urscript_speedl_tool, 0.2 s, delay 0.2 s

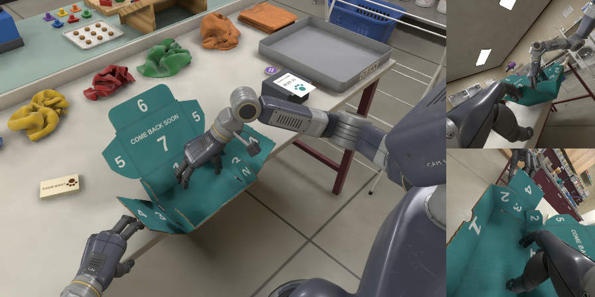R -58 736 659, -7 99 12, -89 -1 -45, 81, tips 15 -1 124, 24 95 125, 7 95 126, -10 41 65, -21 40 58. L -190 698 431, 22 71 66, -16 70 -70, 65, tips 15 -7 124, 24 -87 125, 6 -87 126, -10 -40 66, -22 -39 60. Base. Camera 1555, 0 69 72, 100 0 0

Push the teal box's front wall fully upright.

speedl(in_tool([0.002, -0.052, -0.063, -0.22, 0.24, -0.16]), a=5) # right
rq_move(105) # right
set_thumb([0.001, -0.036, -0.006]) # right
set_index([-0.001, 0.010, -0.006]) # right
set_middle([0.000, 0.009, 0.000]) # right
set_ring([0.000, 0.000, 0.020]) # right
set_little([-0.001, -0.005, 0.016]) # right
speedl(in_tool([0.090, -0.115, -0.071, -0.65, -0.23, -0.45]), a=5) # left
rq_move(53) # left
set_thumb([0.000, 0.005, 0.000]) # left
set_index([0.000, -0.017, 0.000]) # left
set_middle([0.000, -0.007, 0.000]) # left
set_ring([0.000, 0.000, 0.000]) # left
set_little([0.000, 0.000, 0.000]) # left
set_base([0.000, 0.000, 0.00])
